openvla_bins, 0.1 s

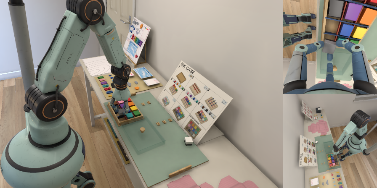R -107 88 1138, -3 81 58, 99 -4 11, 37, tips 0 -26 146, 24 14 146, -23 13 146. Base. Camera 836, 4 -81 -59

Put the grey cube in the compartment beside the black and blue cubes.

124 127 138 128 125 126 40 128 128 128 128 128 128 128 128 128 128 128 128
